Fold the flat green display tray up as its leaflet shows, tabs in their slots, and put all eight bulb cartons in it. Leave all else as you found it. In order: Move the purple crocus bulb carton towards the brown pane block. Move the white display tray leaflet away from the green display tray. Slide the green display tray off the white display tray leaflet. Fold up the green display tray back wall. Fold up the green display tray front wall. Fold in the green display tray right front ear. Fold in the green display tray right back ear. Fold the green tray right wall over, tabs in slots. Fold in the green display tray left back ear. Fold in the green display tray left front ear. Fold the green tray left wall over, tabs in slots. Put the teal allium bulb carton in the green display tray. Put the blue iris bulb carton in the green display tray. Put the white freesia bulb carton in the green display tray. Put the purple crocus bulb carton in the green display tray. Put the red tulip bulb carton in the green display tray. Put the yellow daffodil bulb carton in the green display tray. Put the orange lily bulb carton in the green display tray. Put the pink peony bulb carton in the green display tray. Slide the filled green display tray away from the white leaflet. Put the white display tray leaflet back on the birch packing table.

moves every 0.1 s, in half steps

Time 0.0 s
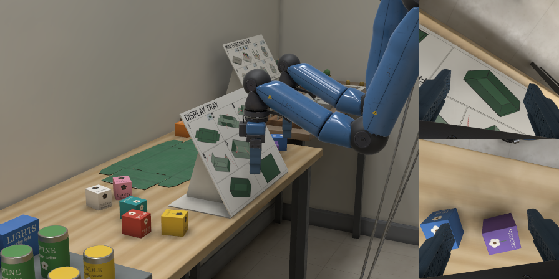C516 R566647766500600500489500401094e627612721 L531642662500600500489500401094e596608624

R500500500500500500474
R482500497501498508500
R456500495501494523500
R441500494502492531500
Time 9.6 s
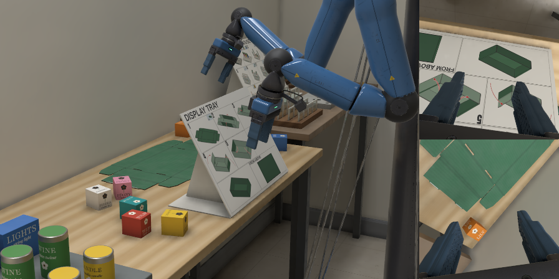C516 R503606806456588486424454454070e585591769 L531625663479597512450500413062e618591634

hold
hold
hold
hold
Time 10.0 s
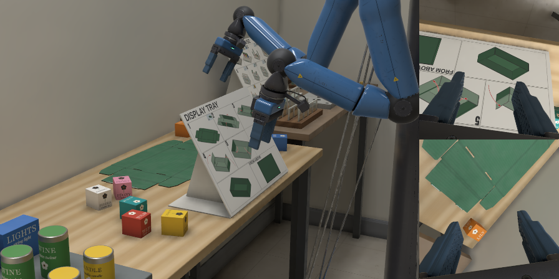C516 R505605804455588486424454454070e585591768 L532625662478597513450500413062e619591634

hold
hold
hold
hold
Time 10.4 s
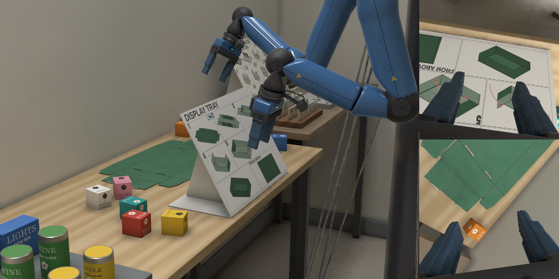C516 R504605805455588486424454454070e585591768 L532625663479597512450500413062e618591634

R485494448481512497480
R468490397460526493500
R464488377454528489500
R468484377453528485500
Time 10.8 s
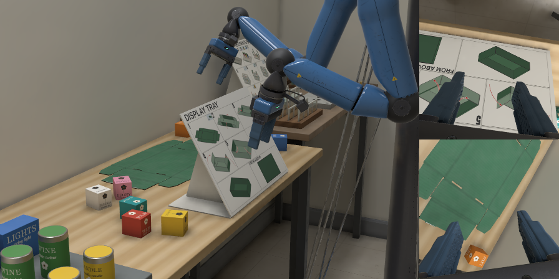C516 R499603787457586473416451477070e583591765 L532625663479597512450500413062e618591634

R477480377454528483500
R486480378455526480500
R495480379457524475500
R500480381457524470500
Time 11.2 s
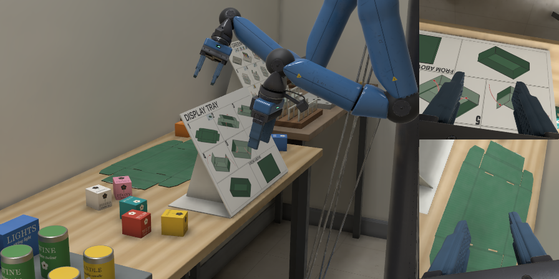C516 R496600760463580454408463510050e581591760 L532625662479597512450500413062e618591634

R505480383460522467500
R510482385462522466500
R518484388465520463500
R524488392465518458500
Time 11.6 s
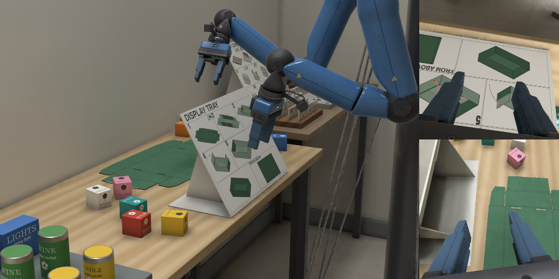C516 R498596736474574438406494533050e581592755 L532625662479597512450500413062e618591634

R530494394468518455500
R536500398473516455500
R539502401474514454500
R538502408476514454500
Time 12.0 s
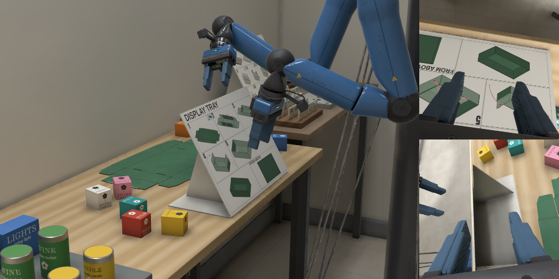C516 R505596713489566425415534541050e583593751 L532625662479597512450500413062e618591634

R523502445486508471500
R508500482
hold
hold
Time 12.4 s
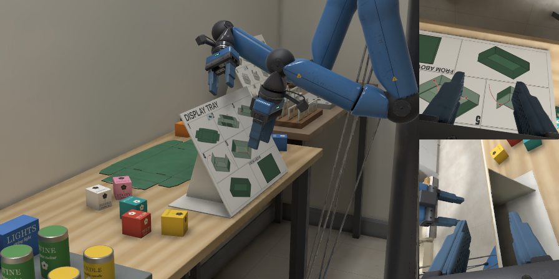C516 R508596706495562422422547542050e584593749 L532625662479597512450500413062e618591634

hold
hold
R494524476499500498500
R487544453499502498500
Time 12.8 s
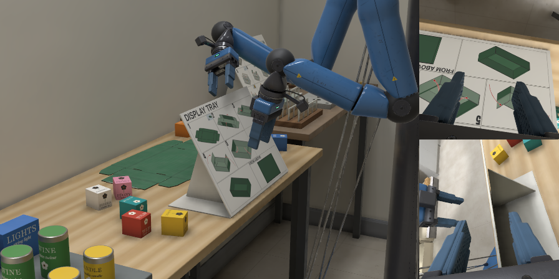C516 R508598704495562421422547542050e584593749 L532625663479597512450500413062e618591634

R489542453
R495532461
R496528465
R497526467
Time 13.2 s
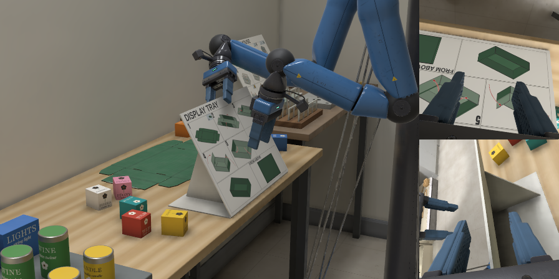C516 R506606694495562421423547542050e585593747 L532625662479597512450500413062e618591634

R500516480
hold
hold
R499502498498500501460
R499502498498500501460
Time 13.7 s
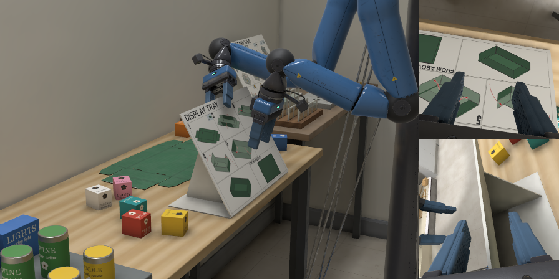C516 R506608692495562422423547542050e585593746 L532625663479597512450500413062e618591634

R499502498498500501460
hold
R500502500498502501463
hold
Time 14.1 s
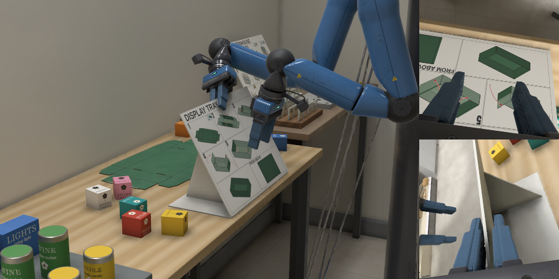C516 R506608692495562422423547542011e585593746 L532625663479597512450500413062e618591634

R502502499498500501500
hold
hold
hold
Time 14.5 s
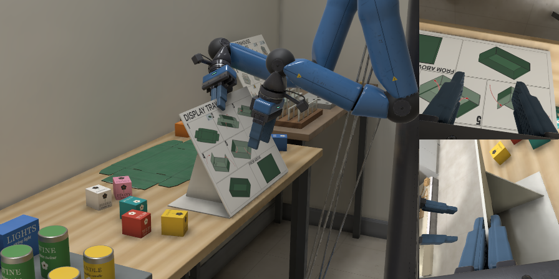C516 R506608692496562421423548542007e585593746 L532625662479597512450500413062e618591634

R500500500498502501500
R500480500499510492500
R498456501498516486500
R497442503499510487500
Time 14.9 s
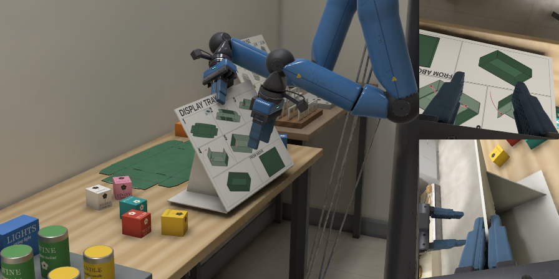C516 R506602692495562422430553547007e584593746 L532625662479597512450500413062e618591634

R493442509
R481454523498502501500
R469466539
R458482555498504501500
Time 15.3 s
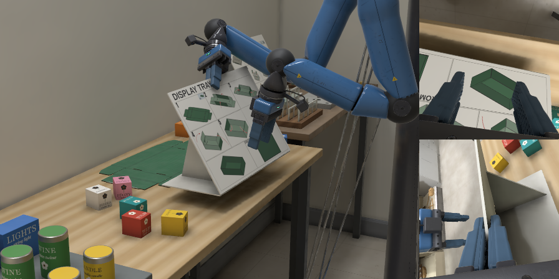C516 R501593698494562421431554548007e578591747 L532625662479597512450500413062e618591634

R449492565500506500500
R446494568499506498500
R446494568 L498502505
R446496568500504500500 L477512529502500504500
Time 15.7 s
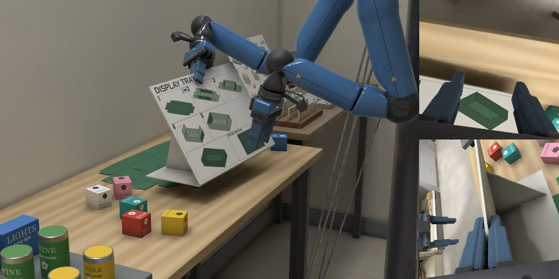C516 R489592713492561422432554550007e569587752 L531626664478597513450500413062e618591634

R444496569500506500500 L456522555502500506500
R444496569500506500500 L448526567504500505500
R445496571500506500500 L445526571505500507500
R448496572500506500500 L447528570505500507500
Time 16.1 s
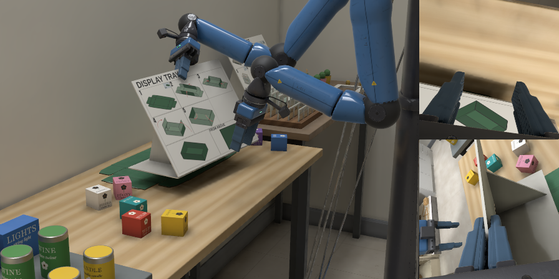C516 R476592729488561422434554552007e559581758 L519632678474595515450500413062e606594634

R453496574499506498500 L449526569505500507500
R461496577499508498500 L449526569505500507500
R467494581500508500500 L448526567503500507500
R475496586500506500500 L446526568503500507500
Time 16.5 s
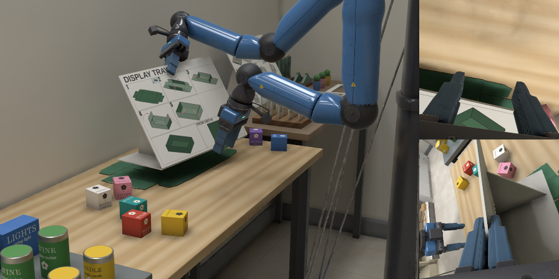C516 R467591746484561422437554555007e551573766 L508638694469594517450499413062e593596640

R483496589500506500500 L447526570505500507500
R490496591500508500500 L447526570505500507500
R499496591500508500500 L448526567505502507500
R511498593499508498500 L448526567505502507500
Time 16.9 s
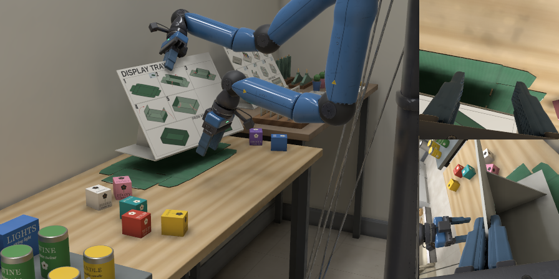C516 R466591767480561423439554559007e549568776 L496644709465591520450500414062e581596648

R514498585499508498500 L450524562505500507500
R511498552 L471514538
L492504512
L499498498501500502500
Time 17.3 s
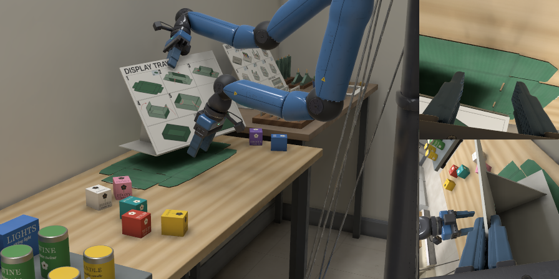C516 R467591776478561424441554560007e549565782 L490647716463590522450500413062e575595654

L500498496
hold
hold
R493498520
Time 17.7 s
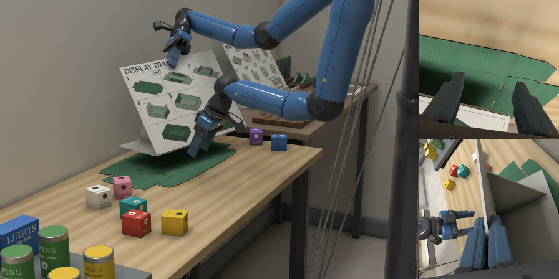C516 R467591776479561424441554560007e549565782 L490647716462590522450500413062e575595653

R488496538 L496502502
R485494543 L478518514
R486496538 L458534529
R491498525 L448542537
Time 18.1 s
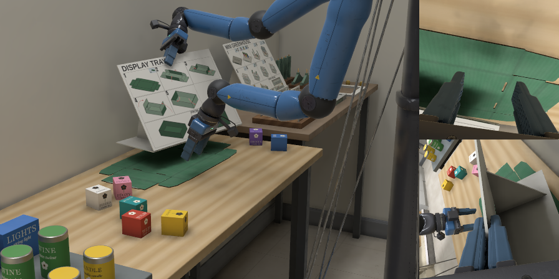C516 R464591785478561424441554560007e545557787 L484652720462590522450500413062e570593657

L446542538
L447540535
L453538533
L470528521
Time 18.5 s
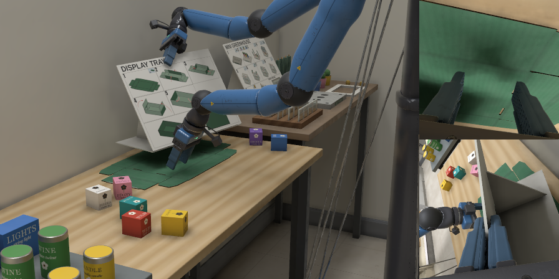C516 R464591785478561424441554560007e545556788 L473661728463590522450500413062e557587667

L489518509
L496516502
L496516502
L494514502
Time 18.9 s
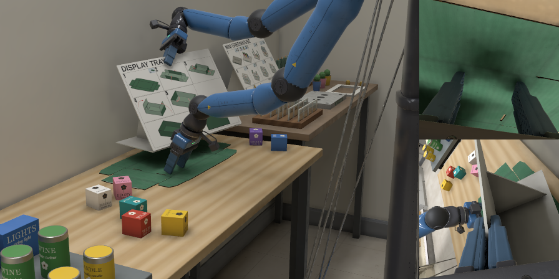C516 R464591785478561424441554560007e545556788 L471665729462590522450500413062e553585670

L500514500
L523516482
L548516465
L562516452
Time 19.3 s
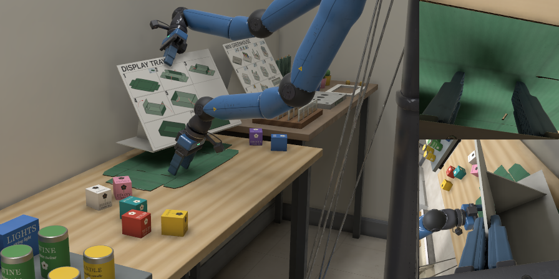C516 R464591785478561424441554560007e545556788 L476665725461589522450500413062e558588666

L564516451
L564516451
L564516451498498496500
L562516452
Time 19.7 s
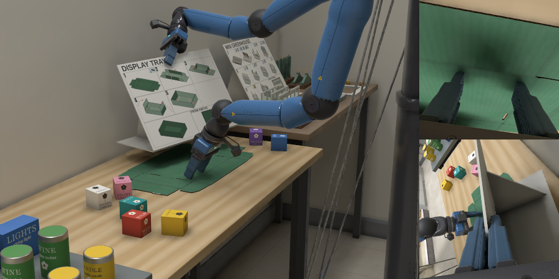C516 R464591785478561424441554560007e545556788 L489665716461589523451500413062e572594656

L560516451
L559516449
L560516447
L559516445497498497500
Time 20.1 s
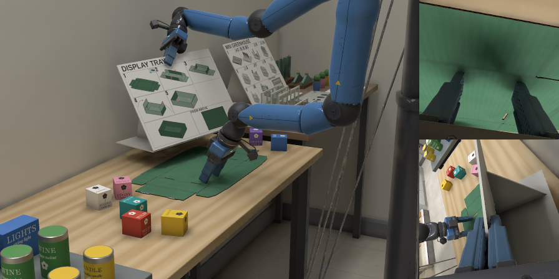C516 R464591785478561424441554560007e545556788 L500665706460589523451500413062e584596646

R500498494 L556516442
R490500472500498500500 L553516441
R481502445501494502500 L553516439498498494500
R476504432500492504500 L553516439
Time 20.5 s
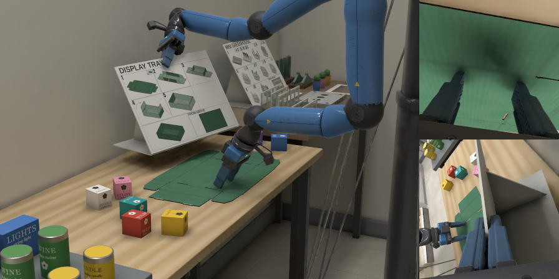C516 R462591777480561424439553559007e544557785 L510665695460589522452500412062e596596637

R476504432500494504500 L553516439
R479508433501494502500 L553516439
R480516437501492502500 L553516439497498497500
R482528447500494504500 L553516439
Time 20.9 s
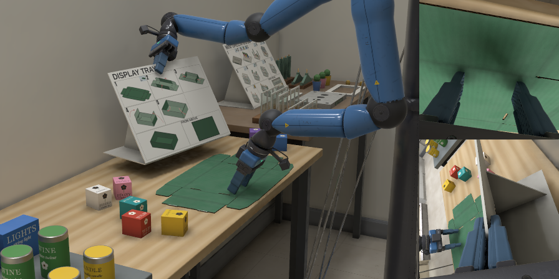C516 R457595763482561423434550556007e541558778 L520665683460589522453500412062e608593630

R484540457500496504500 L549516445
R490550472501496502500 L531516465
R496552484501496502500 L512516488
R498540494
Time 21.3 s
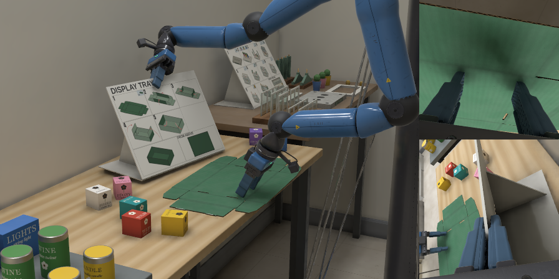C516 R455606758482561423431548554007e539557775 L525665678460589521453500412062e615591628

R497524497500498500500
R498510501
R500506500
hold
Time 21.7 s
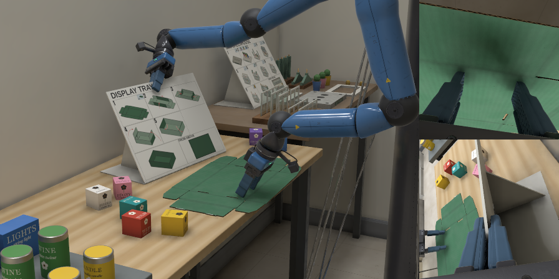C516 R455607757483561423431549553007e538555775 L525665678460589521453500412062e615591628

hold
R500502500502500504540 L510516494
R500502500502500504540 L516516491
R500500500501500502540 L521516489497502497500
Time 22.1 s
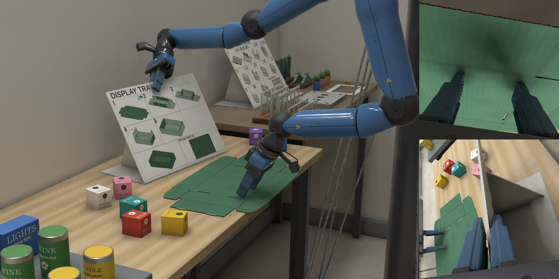C516 R455608758483562423430548554018e538556775 L525665678460589521453500412062e616591627

R500498500499500503540 L523516488
R499496498499500503537 L520516490
R502494504 L514512492
R508474534 L510490494
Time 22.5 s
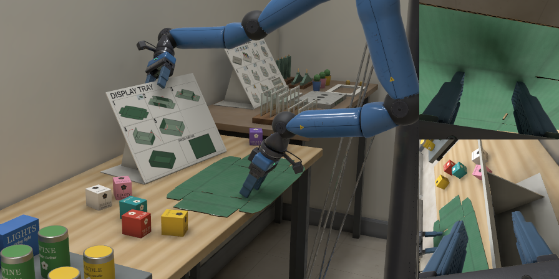C516 R455606759483561423430547553062e539556775 L528665677461589521452500412062e617590626

R514454564501500502500 L505466496496504495500
R520446563506496510500 L485462506492512497500
R523454545510492520500 L473480513485520495500
R519470520513490525500 L466488518484524494500
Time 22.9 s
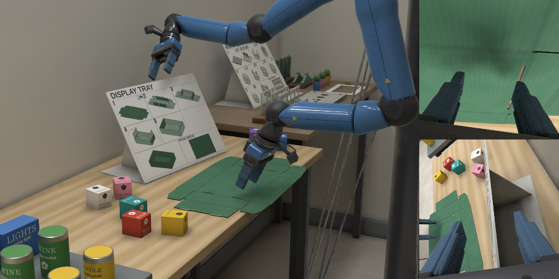C516 R459596771479563426424537553062e543559780 L524659678466592518443495418062e615591628

R514480503517488530500 L466490517486524493500
R515484489523484538500 L465492515486524493500
R521484483528480547500 L465492515486526493500
R526488478532476552500 L467490514486526493500
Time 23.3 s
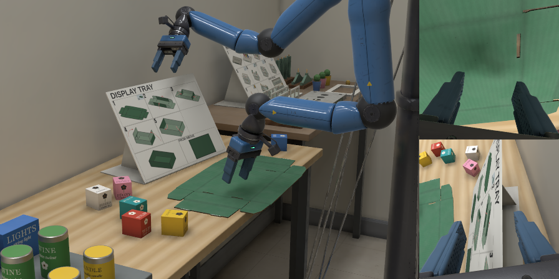C516 R463592768467568435411500546062e552571775 L516657682474595514428491432062e603595635

R529492475535470553500 L468490516488524492500
R534506468538464549500 L468490518488524492500
R540524461540458544500 L468490516488526492500
R545540457540452538500 L465490515490526491500
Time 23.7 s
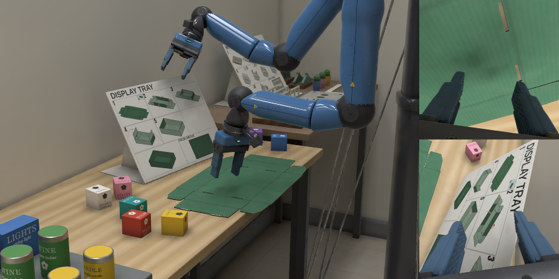C516 R472595761458572445410458513062e563582767 L509655685482598510415490448062e592596641

R546548455539448531500 L465490515490526491500
R548552454538444528500 L466490517490526491500
R551552455538442528500 L466490518492526490500
R551552455538442528500 L468492518492526490500
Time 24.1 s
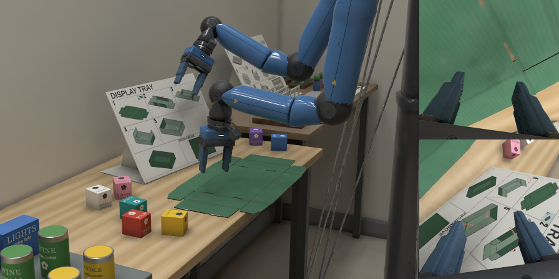C516 R482606751464579451427443462062e573588760 L501653689491599506406494467062e579596648

R551552455537442526500 L468492518492526490500
R550552453534440525500 L470492521494526490500
R550552453533438523500 L471492523494528492500
R551552455533438521500 L472494527494528492500
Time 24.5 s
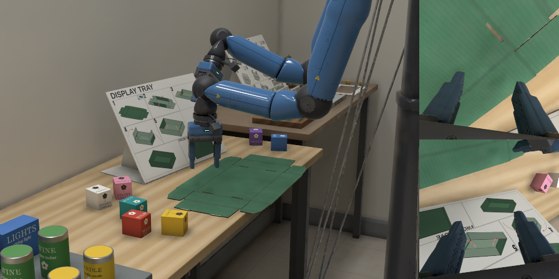C516 R493618741470585457466448421062e584593753 L495651694499600501401499488062e567593654

R551550455530438520500 L472496531495528493500
R549550456529436518500 L476496536497528493500
R551550455527434519500 L479498539498528494500
R550550453527432517500 L483500542498526496500
